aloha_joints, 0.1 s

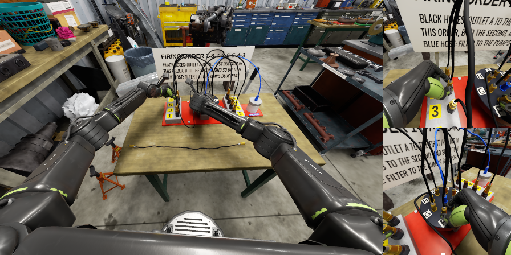R joints 66 6 -73 67 11 -78 127, 683 -13 107, 52 33 -79, 59 -80 5, 1, tips 17 36 124, 17 58 126, 6 46 62, -10 43 56, -22 42 51. L joints 67 25 -63 54 63 -37 54, 730 133 107, 19 -61 -77, -96 -27 -2, 1, tips 15 -36 124, 17 -58 126, 6 -45 62, -10 -43 56, -22 -42 51. Torso joints 455. Base. Head 3 49. Camera 99 5 570, 65 4 -76, 6 -100 0
[1.164, 0.437, -1.105, 0.949, 1.093, -0.653, 0.939, 0.01, 0.015, -0.036, 0.124, 0.017, -0.058, 0.126, 0.006, -0.045, 0.062, -0.010, -0.043, 0.056, -0.022, -0.042, 0.051, 1.154, 0.111, -1.271, 1.173, 0.196, -1.358, 2.213, 0.01, 0.017, 0.036, 0.124, 0.017, 0.058, 0.126, 0.006, 0.046, 0.062, -0.010, 0.043, 0.056, -0.022, 0.042, 0.051, 0.455, 0.000, 0.000, 0.000, 0.056, 0.861]

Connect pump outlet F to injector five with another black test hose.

[1.166, 0.442, -1.107, 0.962, 1.088, -0.665, 0.949, 0.04, 0.015, -0.032, 0.124, 0.016, -0.061, 0.126, 0.006, -0.045, 0.062, -0.010, -0.043, 0.055, -0.021, -0.042, 0.051, 1.156, 0.111, -1.269, 1.178, 0.198, -1.369, 2.208, 0.04, 0.017, 0.033, 0.124, 0.016, 0.061, 0.126, 0.006, 0.045, 0.063, -0.010, 0.043, 0.056, -0.022, 0.042, 0.050, 0.455, 0.000, 0.000, 0.000, 0.053, 0.861]
